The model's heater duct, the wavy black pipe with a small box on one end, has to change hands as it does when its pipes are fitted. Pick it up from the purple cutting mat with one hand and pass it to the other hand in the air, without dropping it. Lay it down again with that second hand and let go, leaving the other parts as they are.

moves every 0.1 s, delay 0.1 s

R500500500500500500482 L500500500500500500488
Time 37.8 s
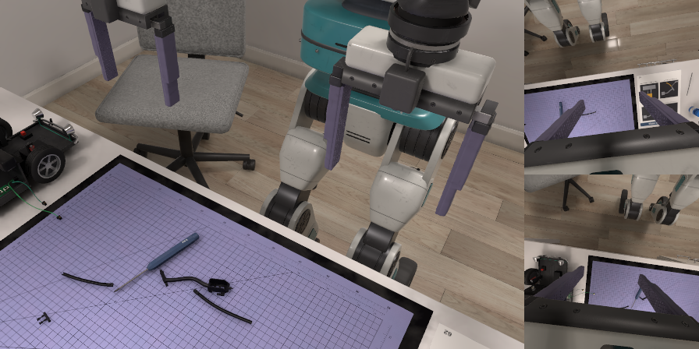C543 R450603411500600500584500446128e428553481 L537595347500600500584500446128e611532355

R502502496500501500500 L498501501500501501500
R504506489500502500464 L495502503499504503477
R507511478500506500500 L490504505499508506500
R510516466500510500460 L485506508498511509469
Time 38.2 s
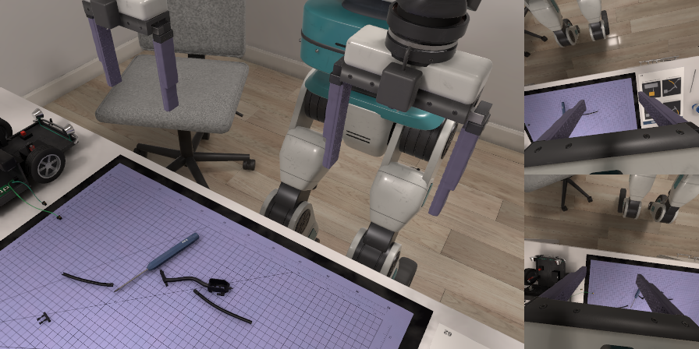C543 R451606406500600500581500442096e429553476 L534596348495600499580503441105e612533354

R513518459500513500478 L482508510497513511500
R514517457500515500478 L481508510497513512488
R514515458499517500500 L480507510496513512500
R513515460499517501483 L481507510495514511489
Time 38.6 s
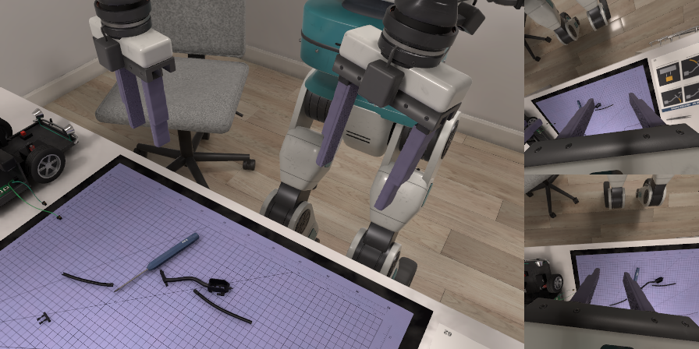C543 R456612390501600501569500427055e433555463 L527599352480598497568512427082e615537354

R513515461499517501500 L481507511495514511500
R513514461499517500482 L481507510494513512488
R512515462499517500500 L481507510493513512500
R512517461499517500500 L481507510493513511489e505506500
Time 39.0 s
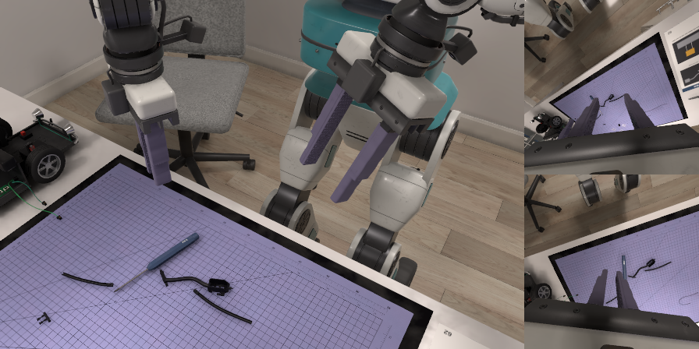C543 R463620371500600501545501411020e445558443 L518602358460592494546514412059e619542353

R512521461499517500500 L481507510493512511500
R512524461499517501500 L481506510492512511488
R511529466499515501500 L482506510491511510500
R509533473499512500500 L484506510491510510500
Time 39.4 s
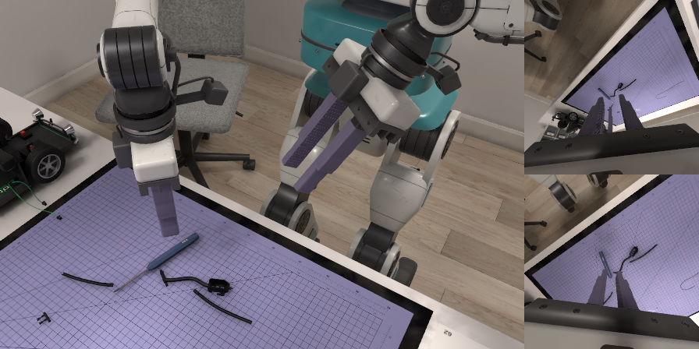C543 R468630355500600501522501402020e462562429 L509605362445583492527509404036e620546353

R504531483499508500500 L486505508493509508500
R501524492499504501500 L491503505495506506500
R499514497 L495502503497503504500
R499506499 L497501502
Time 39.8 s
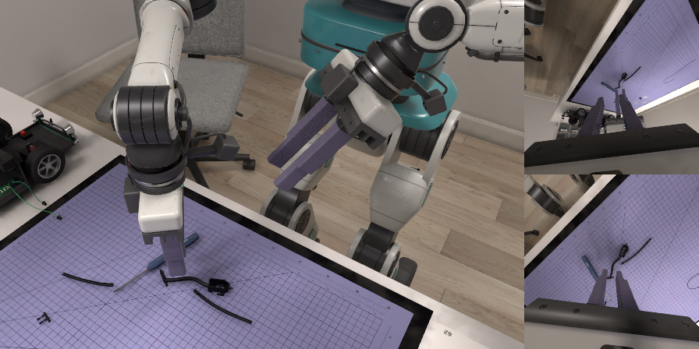C543 R469641351500600501514501401020e470566425 L505607365437577491518503402036e620548353

R500502500 L499500501
hold
hold
R499501500
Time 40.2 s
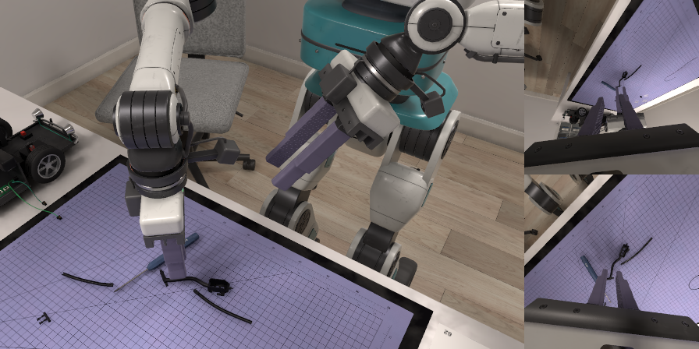C543 R469641351500600500514500401020e470567425 L505607365436576491517503402036e620549353

R499506500
R500511500500501500500
R500515500
R500517500
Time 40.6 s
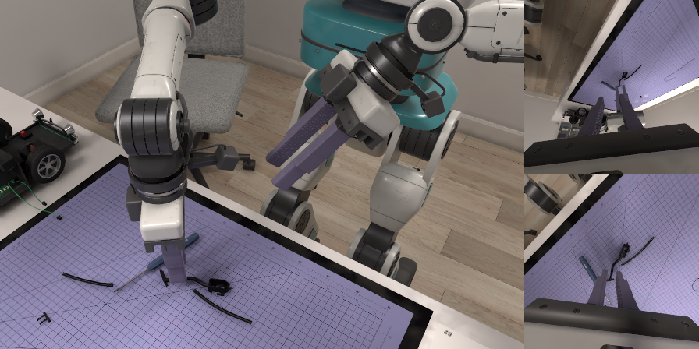C543 R469645350500600500513500401020e471568425 L505607365436576491517503402036e620549353

R500513499
R500507500
hold
hold
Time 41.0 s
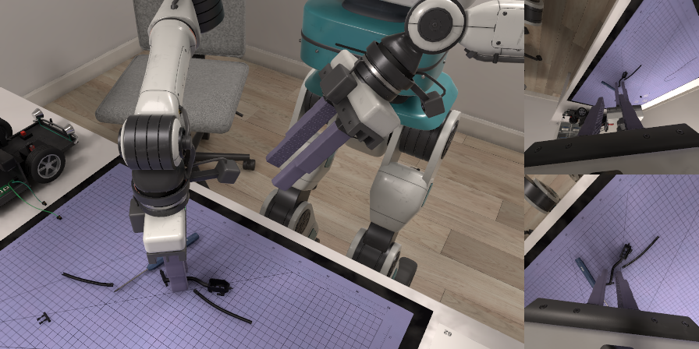C543 R469650351500600500513500401020e473571424 L505607365436576491517503402036e620549353

R500500499
R500500499500500500480
hold
hold
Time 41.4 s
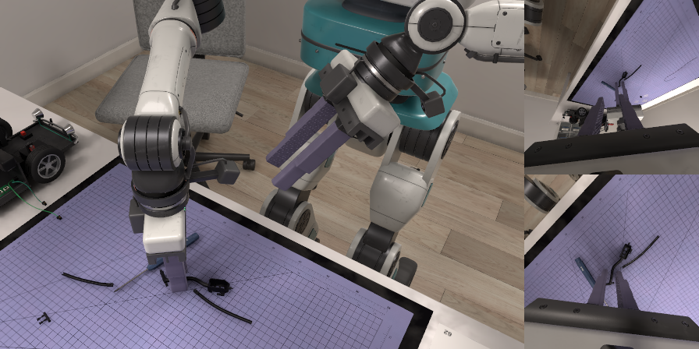C543 R469650350500600500513500401020e473571424 L505607365436576491517503402036e620549353

hold
hold
hold
hold
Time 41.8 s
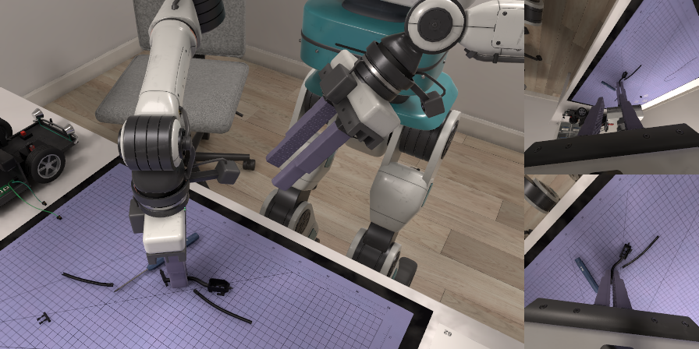C543 R469650350500600500513500401006e473571424 L505607365436576491517503402036e620549353

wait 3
R500496500 L495502499500501500500
R500491501 L490504499499501500500
R499481502500498500500 L482507499499501501500
R498472504500495500500 L476508498
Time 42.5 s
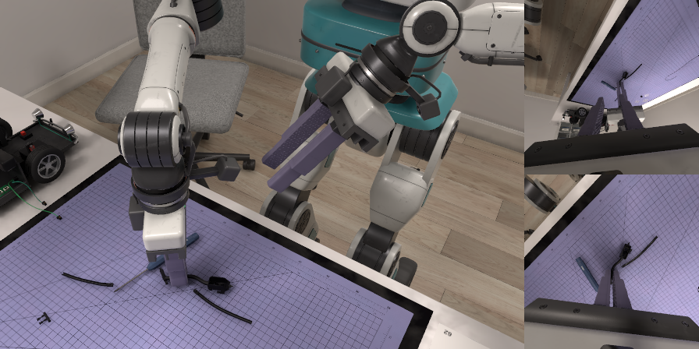C543 R469648350500600500513500401006e472570425 L503608365436576491516502401036e618549352

R495467509500491499500 L473509497499501501500
R492468515500488499500 L473509497498501501500
R491470519500487500500 L474510498499501501500
R491474520501488500500 L477508498499501501500
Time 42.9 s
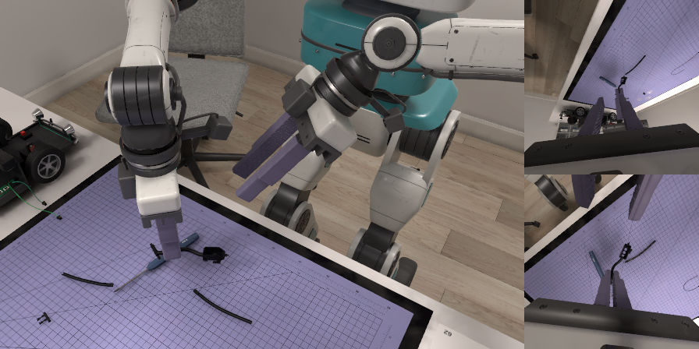C543 R467634354500600499526499403006e462564430 L491612364435575491515501401036e607552351

R492481515501492499500 L483506498
R495487509501495499500 L489504498499500501500
R498493505 L494502499
R499497502
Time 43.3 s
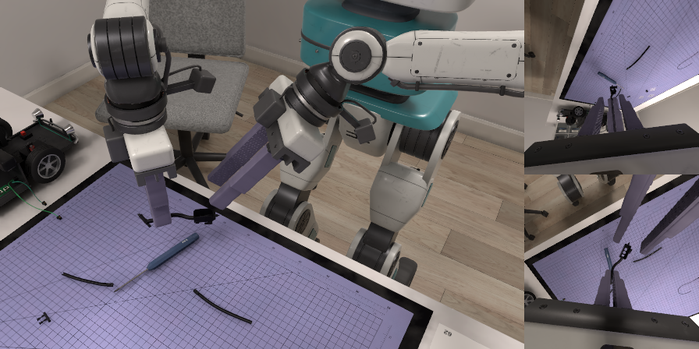C543 R464625361501600500538500408006e454560435 L483615363434575491514500401036e600554351

L499500500
R500500500
hold
hold
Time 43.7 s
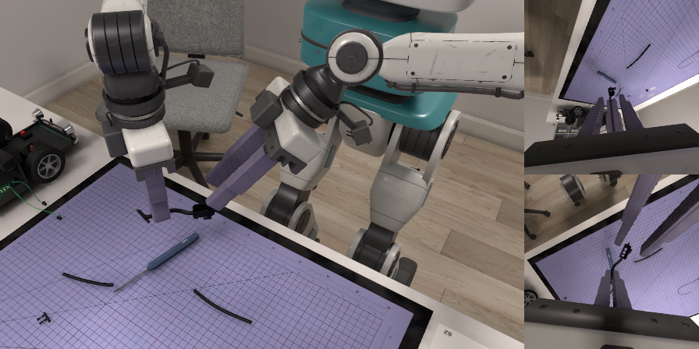C543 R464624361501600500539500408006e453559436 L482615363434574491514500401036e599554351

L496505499
L492509498
L489513498
L488514498500501500500
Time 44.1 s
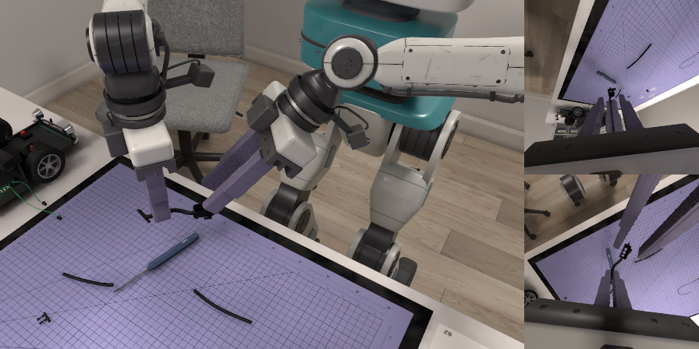C543 R464624361500600500539500408006e453560436 L481617363434574491514500401036e598555351

L491511499
L495505499500500500500
L498501499
hold
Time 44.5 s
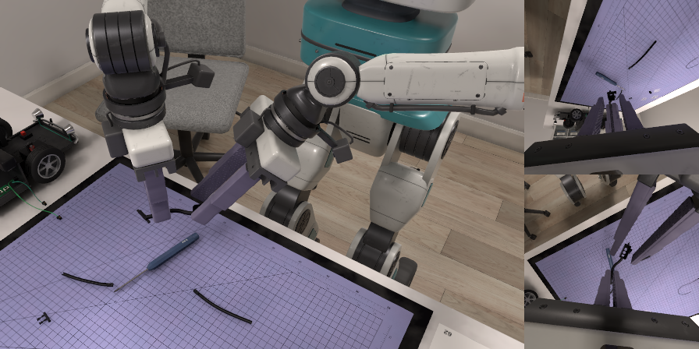C543 R463624361500600500539500408006e453560436 L477621362434575491513500401036e594558352

L500500500
L500500500500500500474
hold
hold
hold
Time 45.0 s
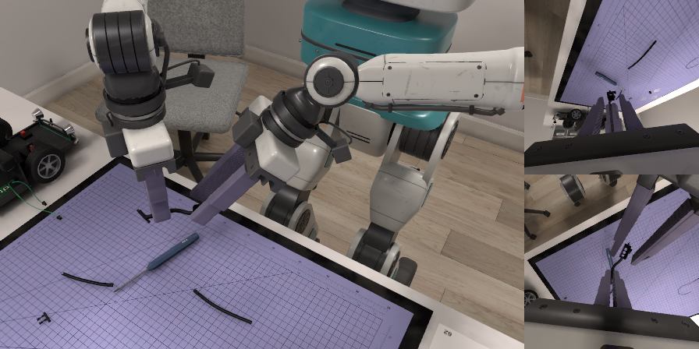C543 R463624361500600500539500408006e453560436 L477622362434575491513500401017e593558352

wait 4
R500500500500500500522
hold
hold
hold
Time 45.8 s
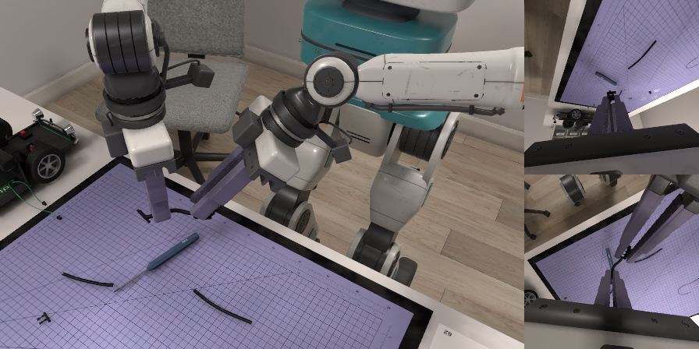C543 R463624361500600500539500408007e453560436 L477622362434575491513500401015e593558352

hold
hold
R500496500 L500504500
R500489500 L500511500
R498479500500500500511 L504520495
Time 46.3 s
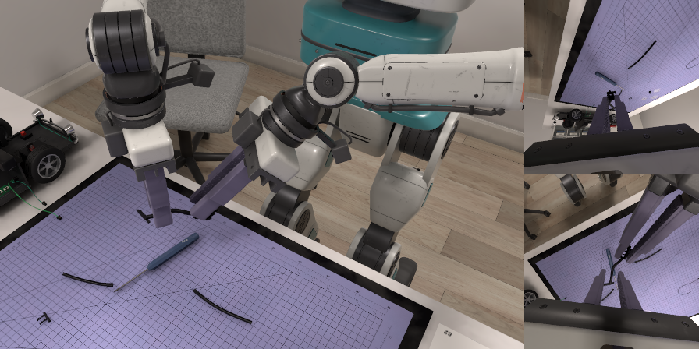C543 R464623361500600500539500408028e453558436 L477623362434575491513500401015e593559352

R494468501 L511528486
R489461502500500500540 L515531479e515511499
R483460502500500500540 L516530478
R479462503500500500540 L513527481
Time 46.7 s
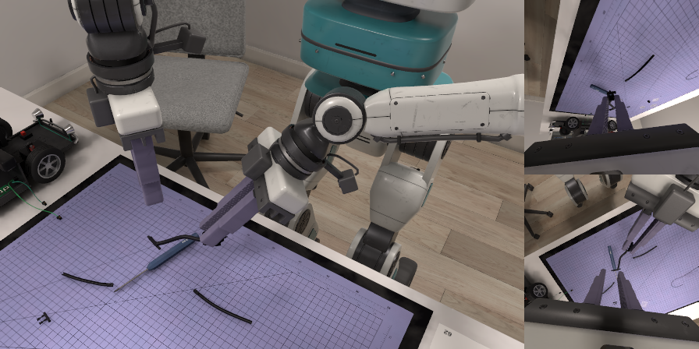C543 R461611362500600500539500408036e453553436 L480633357434575491513500401015e597563352

R479464503500499500540 L508524489
R482469502500500501540 L504519495
R488478502500500501531 L501514498
R493487501 L500510500
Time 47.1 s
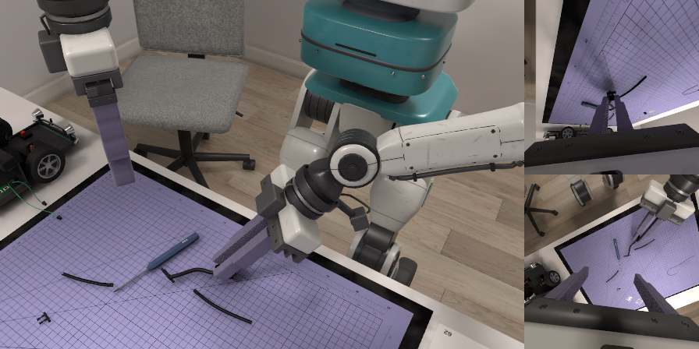C543 R452595363500600500539500408116e453544436 L484644351434575491513500401015e599568352

L500506500
hold
hold
hold
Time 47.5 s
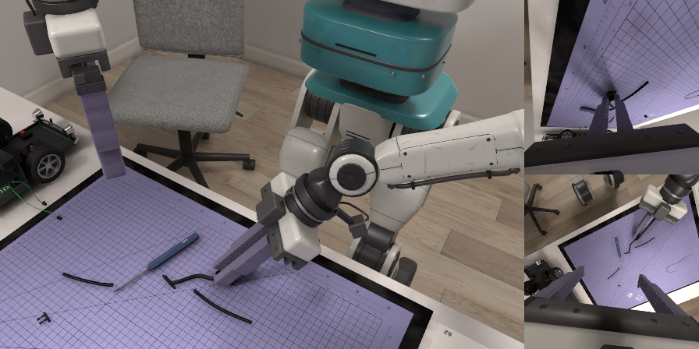C543 R450592363500600500539500408128e454542436 L484647351434575491513500401015e599570352

L500500500500500500517
hold
hold
hold
hold
